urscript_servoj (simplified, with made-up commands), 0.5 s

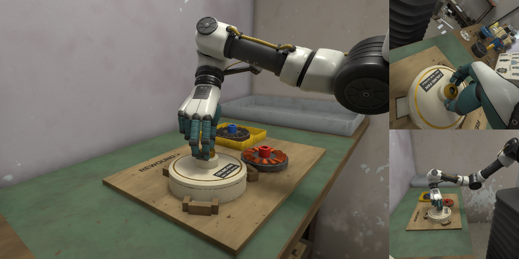R joints 24 33 84 71 -110 -84, 431 -347 98, 0 0 -100, -7 100 0, 40, tips 15 19 124, 24 74 125, 6 74 125, -10 40 66, -22 39 59. Torso joints 455. Base. Camera 231 122 295, 42 -86 -29, -90 -43 -3
servoj([0.4256, 0.5833, 1.4578, 1.2466, -1.9179, -1.4735])
rq_move(150)
set_thumb([0.015, 0.019, 0.124])
set_index([0.024, 0.074, 0.125])
set_middle([0.006, 0.074, 0.125])
set_ring([-0.010, 0.040, 0.066])
set_little([-0.022, 0.039, 0.059])
set_torso([0.455])
set_base([0.000, 0.000, 0.0000])

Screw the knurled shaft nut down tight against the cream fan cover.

servoj([0.4275, 0.5832, 1.4555, 1.2457, -1.9185, -1.4741])
rq_move(177)
set_thumb([0.015, 0.024, 0.124])
set_index([0.024, 0.069, 0.125])
set_middle([0.007, 0.070, 0.125])
set_little([-0.021, 0.039, 0.059])
set_base([0.000, 0.000, -0.0002])
